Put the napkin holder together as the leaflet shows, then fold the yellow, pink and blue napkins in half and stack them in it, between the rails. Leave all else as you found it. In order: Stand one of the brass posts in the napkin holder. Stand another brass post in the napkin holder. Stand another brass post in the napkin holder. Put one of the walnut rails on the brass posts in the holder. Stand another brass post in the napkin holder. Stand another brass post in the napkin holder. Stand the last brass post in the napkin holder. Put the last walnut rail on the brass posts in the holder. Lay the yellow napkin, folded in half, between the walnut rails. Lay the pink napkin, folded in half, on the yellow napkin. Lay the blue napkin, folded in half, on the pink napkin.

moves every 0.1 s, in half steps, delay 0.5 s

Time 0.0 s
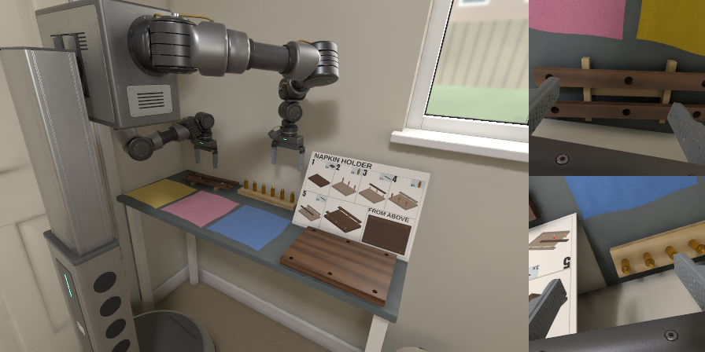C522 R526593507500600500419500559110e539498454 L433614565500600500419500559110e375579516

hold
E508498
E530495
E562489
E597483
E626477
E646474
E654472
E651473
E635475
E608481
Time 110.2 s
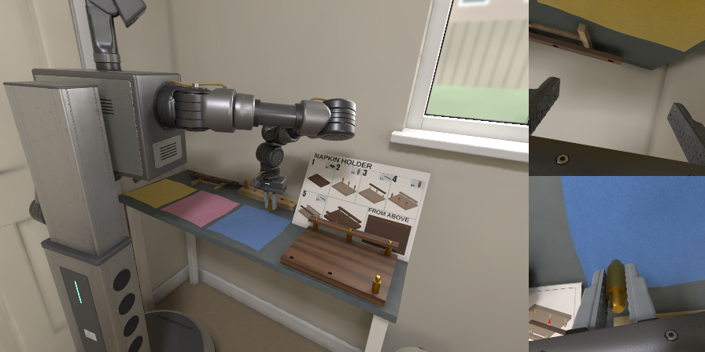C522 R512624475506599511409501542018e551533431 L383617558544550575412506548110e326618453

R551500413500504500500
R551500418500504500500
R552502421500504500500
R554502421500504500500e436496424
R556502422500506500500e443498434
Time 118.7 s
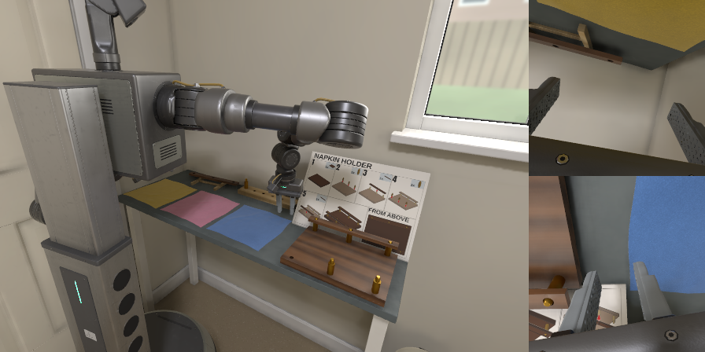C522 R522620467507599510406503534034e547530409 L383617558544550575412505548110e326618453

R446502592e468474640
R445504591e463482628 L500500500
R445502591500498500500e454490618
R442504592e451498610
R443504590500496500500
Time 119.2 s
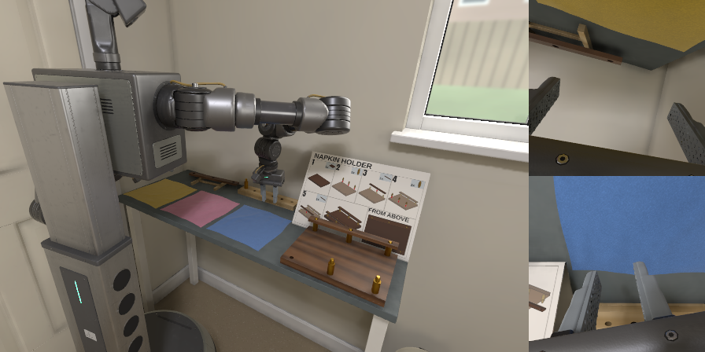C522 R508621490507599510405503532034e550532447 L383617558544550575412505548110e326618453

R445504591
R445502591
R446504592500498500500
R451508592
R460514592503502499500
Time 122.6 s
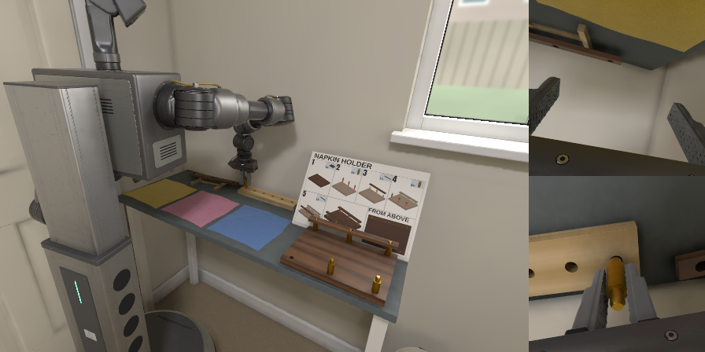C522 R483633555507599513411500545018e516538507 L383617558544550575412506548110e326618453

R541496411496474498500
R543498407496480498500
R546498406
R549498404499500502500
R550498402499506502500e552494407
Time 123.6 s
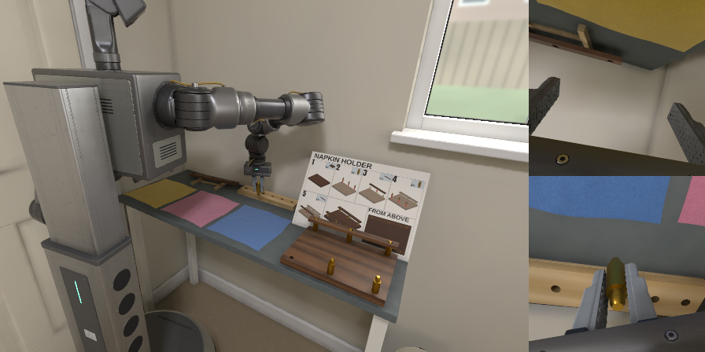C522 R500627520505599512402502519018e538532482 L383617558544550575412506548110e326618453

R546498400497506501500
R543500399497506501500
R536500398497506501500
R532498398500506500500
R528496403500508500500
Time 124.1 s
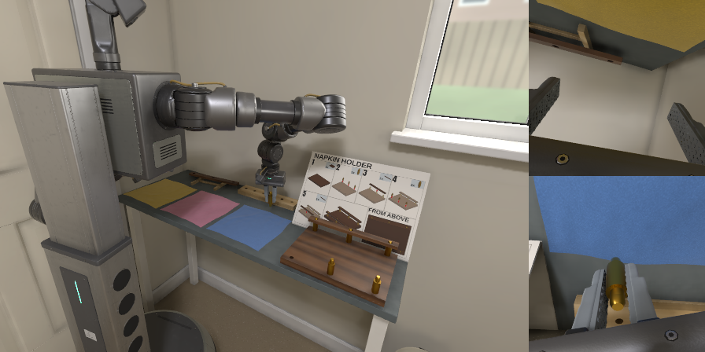C522 R512627496504599511403502524018e549532454 L383617558544550575412506548110e326618453

R522498404500510500500
R516498404503512499500
R511498404503510499500e448498370
R510496403503510499500e436500371
R507498404502510501500e428500380
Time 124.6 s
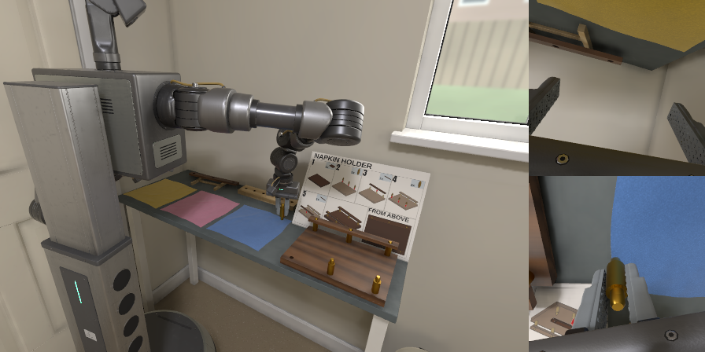C522 R522626470504599510404501529018e550532421 L383617558544550575412506548110e326618453

R506498401500512500500e421496384
R506500406501512498500
R504506425503508499500
R502514444500504500500
R502514468500502500500
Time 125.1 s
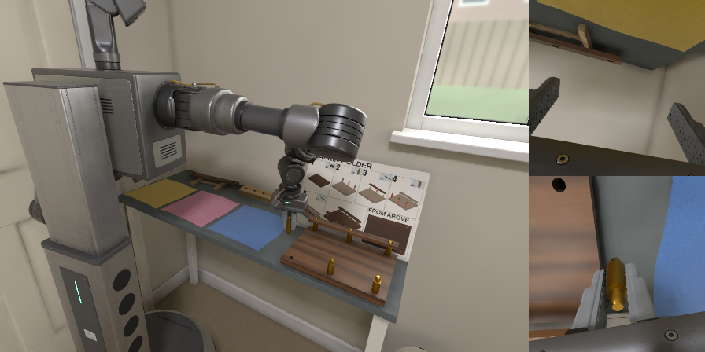C522 R526626446505599511407501538018e539531388 L383617558544550575412506548110e326618453

R502514486
R501508494
hold
hold
hold
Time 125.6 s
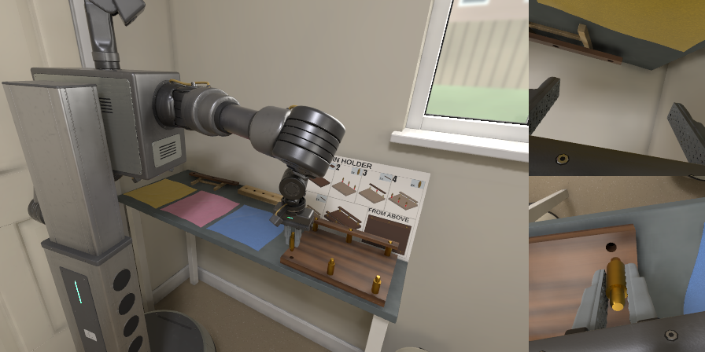C522 R527628427506599512410500544018e521530365 L383617558544550575412506548110e326618453

hold
R499502502
R499506502
R499510502
R499510502
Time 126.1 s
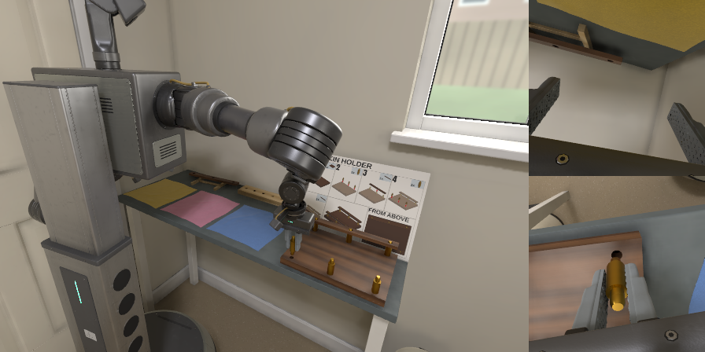C522 R527629425507599512410501545018e519530363 L383617558544550575412506548110e326618453

R499510502
R499510502502500501500
R499510502
R500510500
R500510500
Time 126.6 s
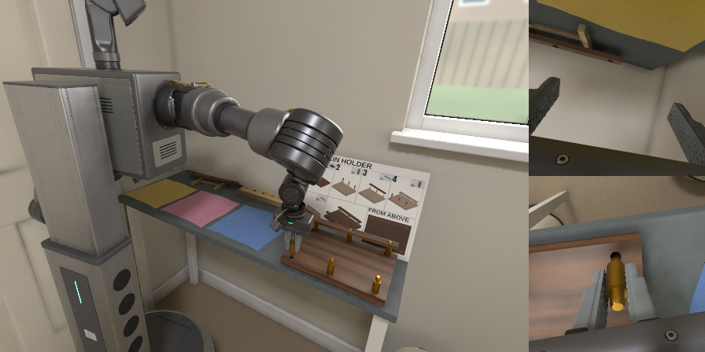C522 R527631426506599512410500544018e520531364 L383617558544550575412506548110e326618453

R500510500e500510500
R500514500e501514503 Le502504501
R500516500e499512502
R501516503e501510503
R499520502
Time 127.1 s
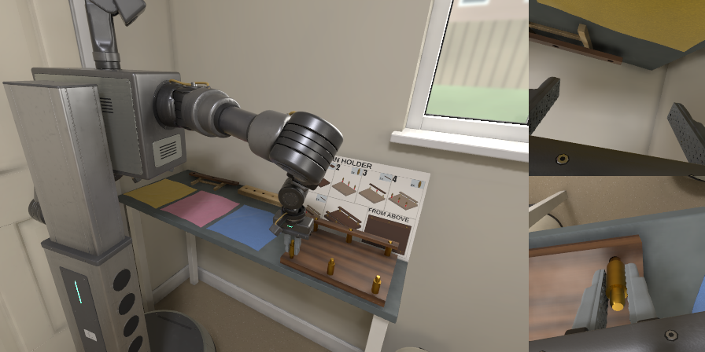C522 R527633426506599513410500544018e520532364 L383617558544550575412506548110e326618453

R501520503
R501520503
R501518503
R502500501500500500500
hold
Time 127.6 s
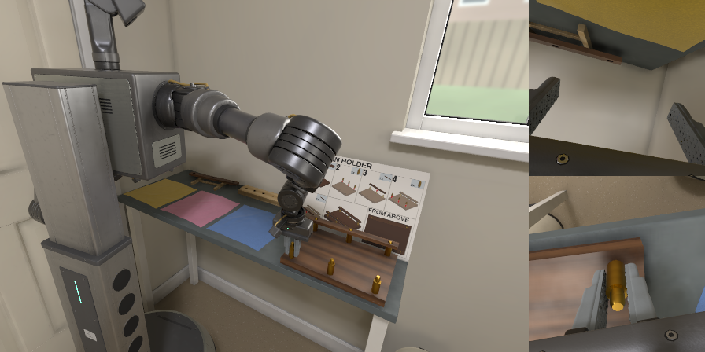C522 R527635426507599513410500544018e520535364 L383617558544550575412506548110e326618453

hold
hold
hold
hold
R502498501
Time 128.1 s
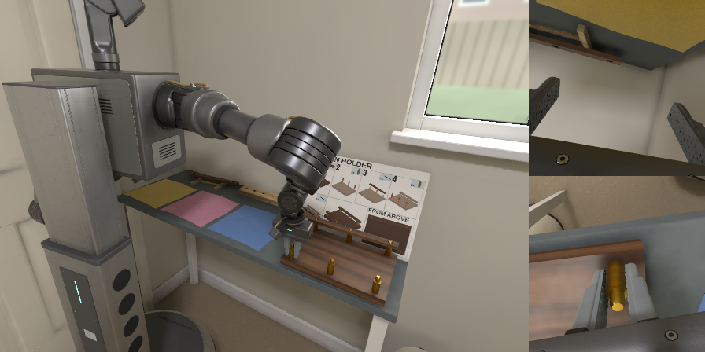C522 R527636426506599513410500544018e520535364 L383617558544550575412506548110e326618453

hold
hold
hold
hold
hold
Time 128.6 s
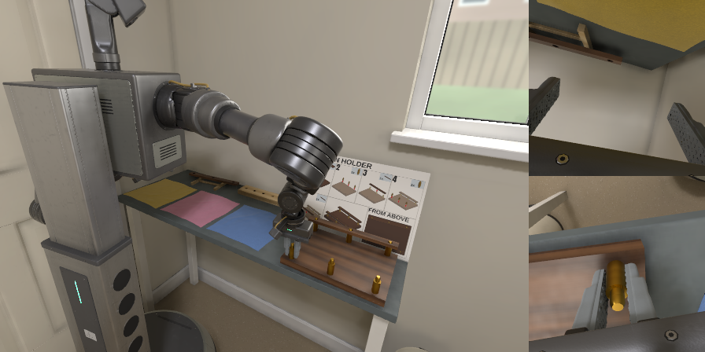C522 R527636426506599513410500544018e520535365 L383617558544550575412506548110e326618453

hold
R500496500
hold
hold
hold
hold
hold
hold
R500498500
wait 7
R500500500500500500516
hold
hold
hold
hold
hold
hold
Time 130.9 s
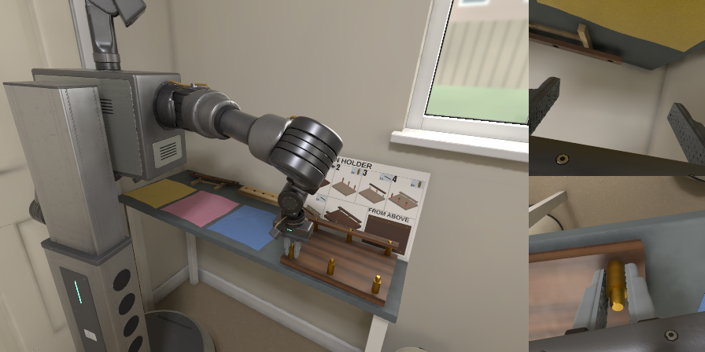C522 R527636426506599513410500544018e520535364 L383617558544550575412506548110e326618453

hold
R500488500
R500474500
R500460500
R498450504
R498442510
R495440524498496499507e514476513 Le500500500
R490458555498490499500
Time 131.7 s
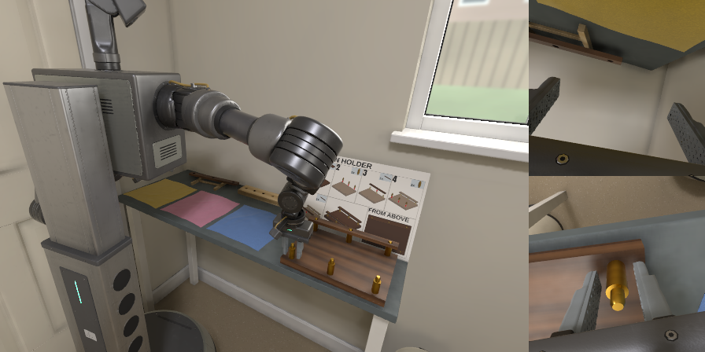C522 R527635426506599513410500544034e520534364 L383617558544550575412506548110e326618453

R485482585499482497500
R481500603497478497500
R478502609496478498500
R476502608496480498500
R474502603497480497500
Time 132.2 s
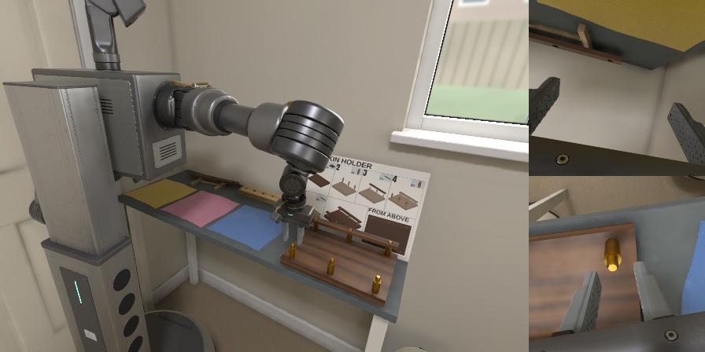C522 R526623428506599513410500544034e520527364 L383617558544550575412506548110e326618453

R470502603497478497500 L498500499
R466502601496478498500
R462502601498478499500
R456502599499476497500e513508654
R449502595499472497500e501498655
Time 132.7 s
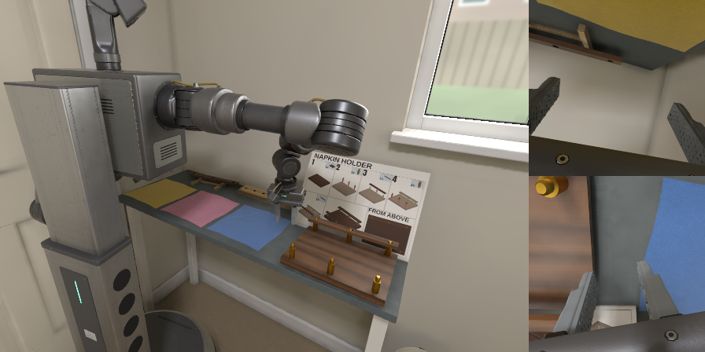C522 R522621452506599511404503528041e542529393 L383617558544550575412505548110e326618453

R445502591500470496500e486484659
R437502588499468497500e474474656
R436502585499470497500
R434502584497468497500
R434502582499470497500
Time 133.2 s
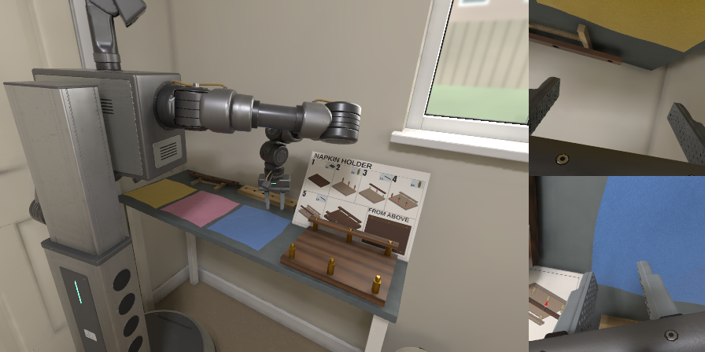C522 R513622477506599510401505509041e551533432 L383617558544550575412505548110e326618453

R434504582499470497500
R433504583499470497500e438492606
R433502583500470496500e429476606
R432502585500470496500e425478595
R433504583499470497500e429490582
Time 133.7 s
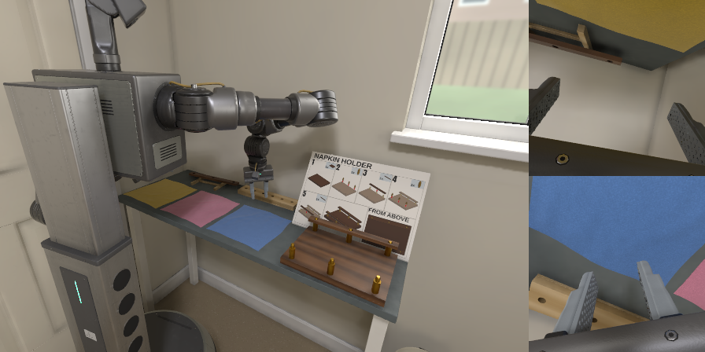C522 R498622499507599511402509482041e544529470 L383617558544550575412506548110e326619453

R433504583499468497500
R435502582499470497500
R434502584499470497500
R435504584499470497500
R433504583500468496500
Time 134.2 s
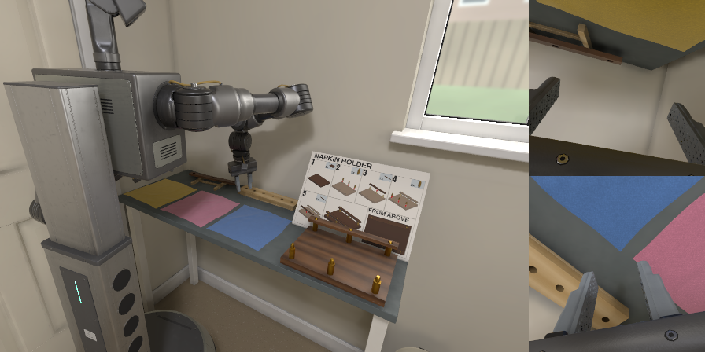C522 R481623520507599511410511457041e528527497 L383617558544550575412506548110e326618453

R433504583500470496500e417498550
R435504582499470497500e415498545
R439506584499472497500e419510537 Le501500503
R443510580501472498500
R451514572501478498500
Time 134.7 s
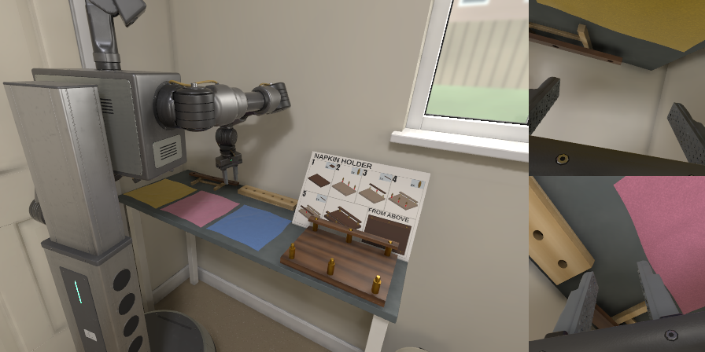C522 R465624542506599511425512435041e509527513 L383617558544550575412506548110e326618453

R459514565501484498500
R466518559501488498500
R469520558501490498500
R472518555501490498500
R475516550501490498500
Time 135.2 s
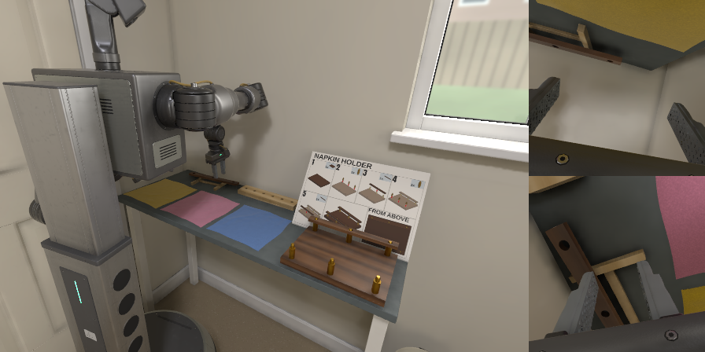C522 R449626562506599512445513418041e489529524 L383617558544550575412506548110e326618453

R481512537501492498500
R486508525
R494504513500498500500
hold
hold
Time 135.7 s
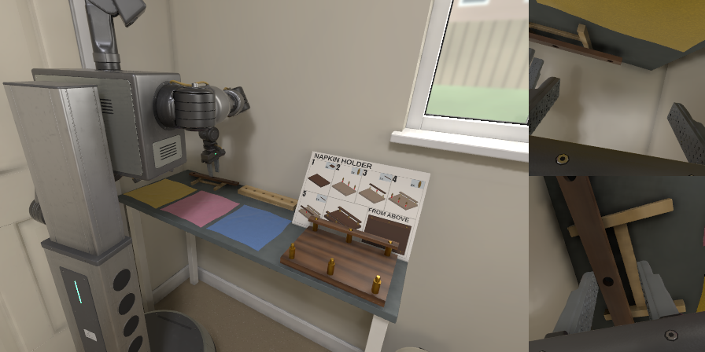C522 R440630578506599512455514412041e471534528 L383617558544550575412506548110e326618453

hold
R500502500
R499506502
R500512500
R500512500
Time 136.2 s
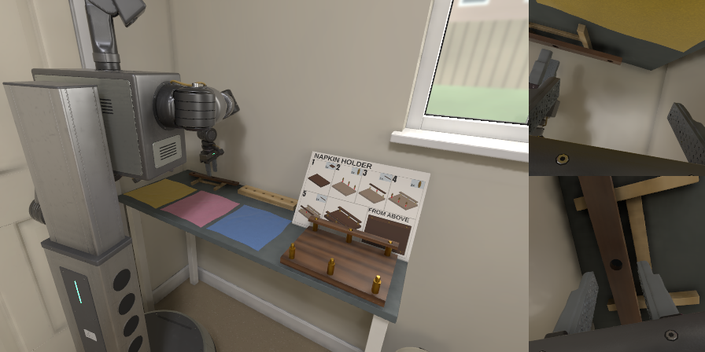C522 R437632584506599512459514410041e462537529 L383617558544550575412506548110e326618453

R502512501
R501512503502500501500
R500512500
R500512500
R500512500
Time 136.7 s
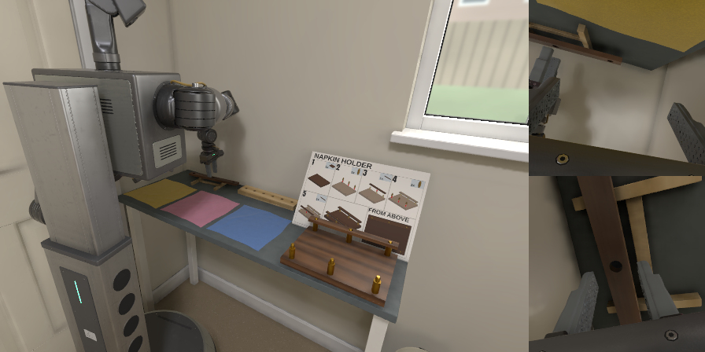C522 R437634584506599512459514410041e461538529 L383617558544550575412506548110e326618453

R499512502
R501512503
R501512503
R502512501
R500512500
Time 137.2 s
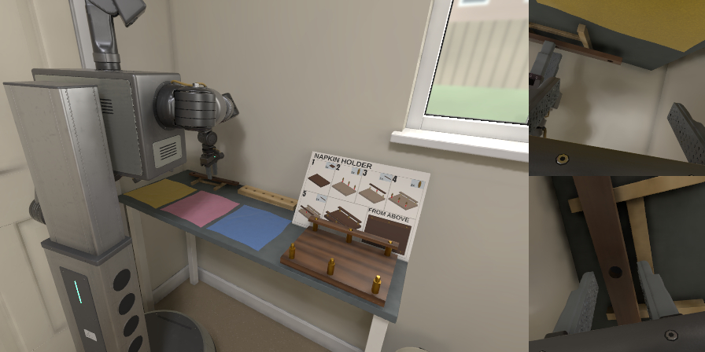C522 R437637584506599513459514410041e461540528 L383617558544550575412506548110e326618453

hold
R500502500
hold
hold
R500500500500500500460
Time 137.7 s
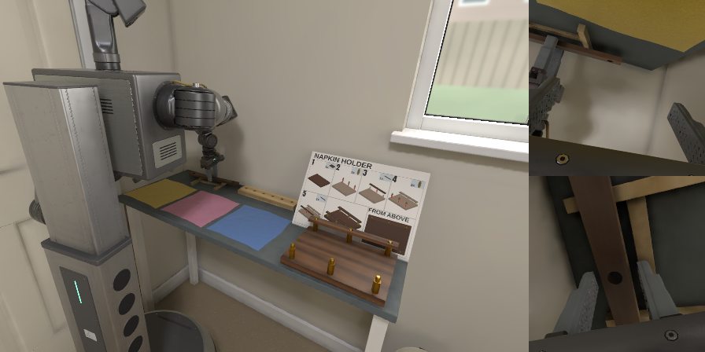C522 R437640584506599513459514410041e460543528 L383617558544550575412506548110e326618453

hold
R500500500
hold
hold
hold
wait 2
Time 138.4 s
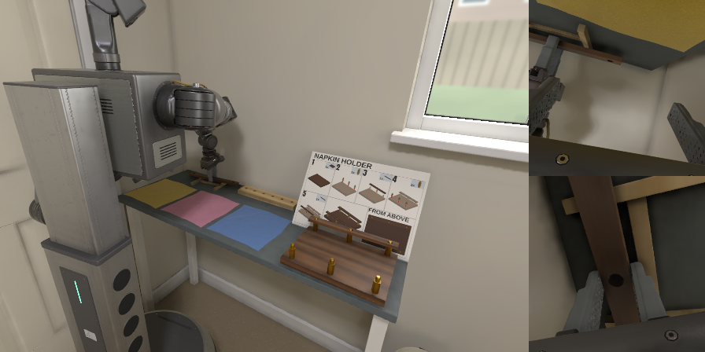C522 R437641585506599513459514410029e459544528 L383617558544550575412506548110e326618453

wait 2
R501492498
R499486497
R499474497
R499468493
R501460489
R505460480
R523464460500502500500e560460499
R539472441
R553482428500504500500
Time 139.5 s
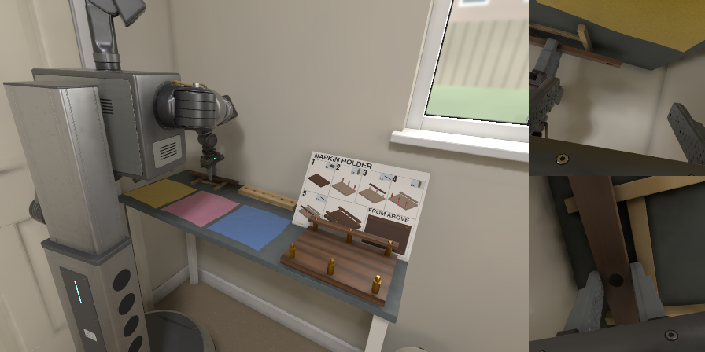C522 R437638584506599513459514410028e460542528 L383617558544550575412506548110e326618453

R556490422497504501500
R558492423497504501500
R556492422498504499500
R556494422500504500500e579486468
R556494422500504500500e572484467
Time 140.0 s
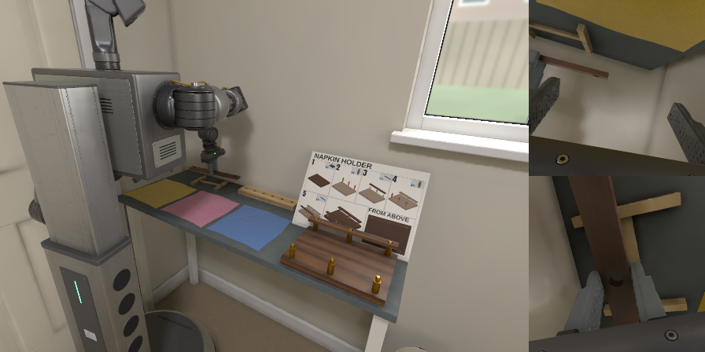C522 R442629575506599514458515411028e478532527 L383617558544550575412506548110e326618453

R558494423497504501500
R558492423498504499500
R558492423498504499500
R556494422500504500500
R556494422500504500500
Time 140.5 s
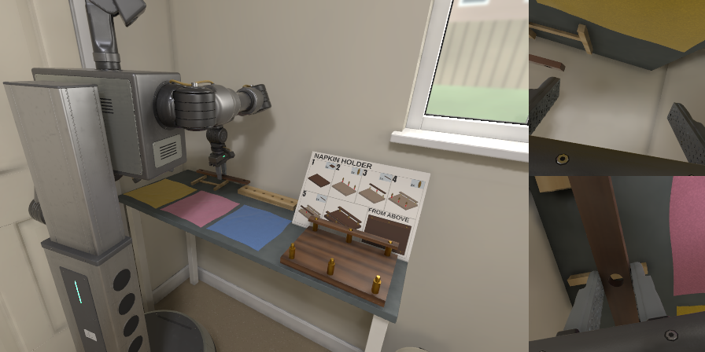C522 R455627557507599513455515412028e495529521 L383617558544550575412506548110e326618453

R556494422500504500500
R555492424498504499500e557490447
R555492424498504499500e557488443 Le501496498
R556494422500504500500e558492437
R554498421500504500500e556498431
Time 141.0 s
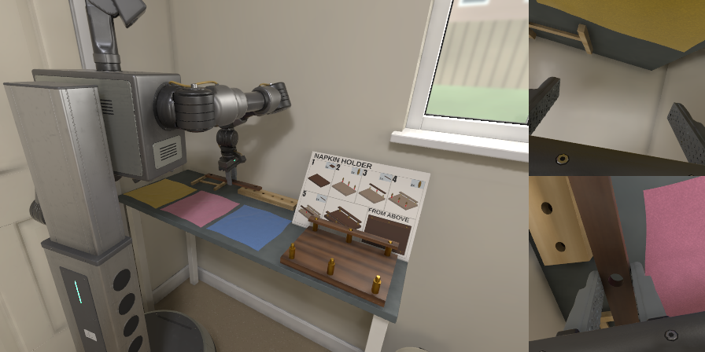C522 R469625538507599513452514414028e513527510 L383617558544550575412506548110e326619453

R554494421
R554496421
R555496420
R552496421
R553498419
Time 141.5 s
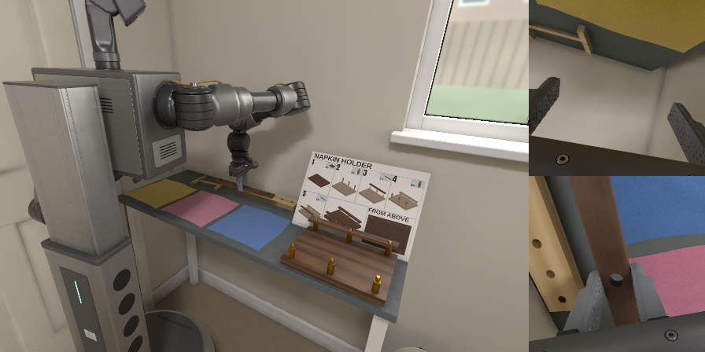C522 R483624518507599513449515415028e529526496 L383618558544550575412506548110e326618453

R553498419
R552498421
R552496421
R550498420e517500358
R551498418e506502349
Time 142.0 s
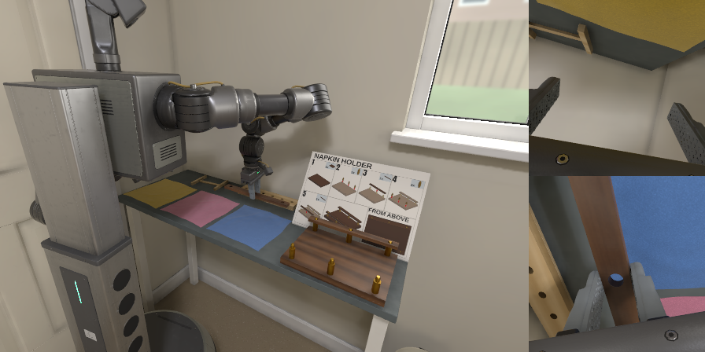C522 R496623499507599513448515416028e543526473 L383617558544550575412506548110e326619453

R550498420 Le498496499
R550498422
R552496421498502499500
R553500419e454522353
R550498420e445514362
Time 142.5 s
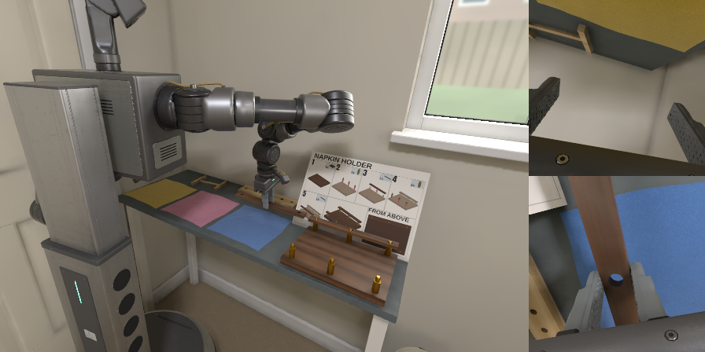C522 R510622478507599513448514416028e551528440 L383617558544550575412506548110e326619453

R551498418e437508374
R547498423e439498390
R544498424e439492408
R542498424
R541498426
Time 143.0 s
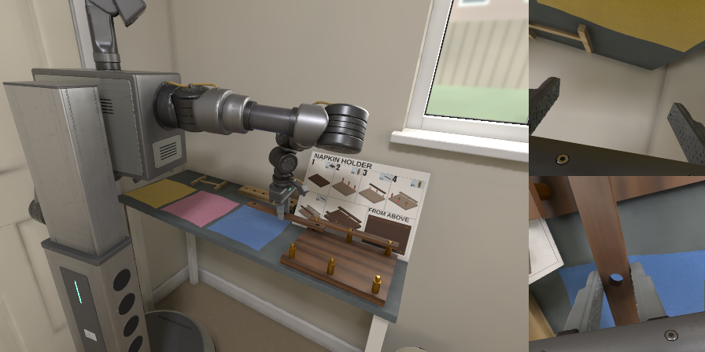C522 R524622456507599512447514416028e541532393 L383617558544550575412506548110e325618453

R541498426
R538498427
R538498427e449500454
R539500430
R538504436
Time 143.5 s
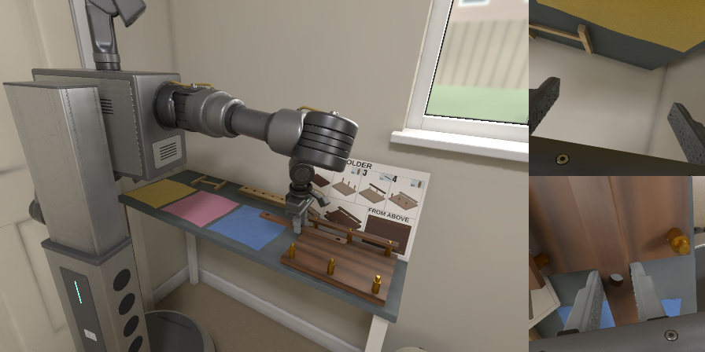C522 R534622439507599512447514416028e529532373 L383617558544550575412506548110e326618453

R537508444
R533510458
R528512469
R521510479
R516506485e498508499
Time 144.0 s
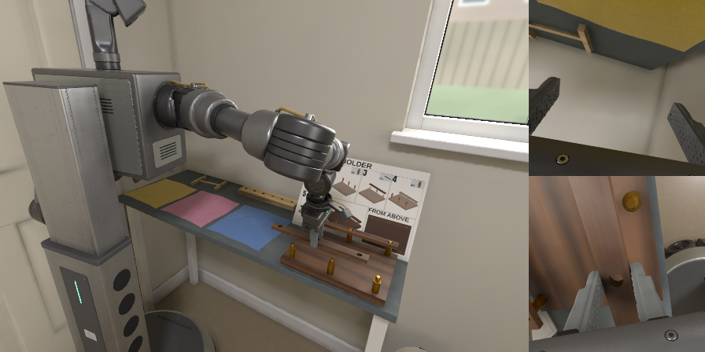C522 R544621420507599512447514416028e515531360 L383617558544550575412506548110e326618453

hold
hold
hold
hold
hold
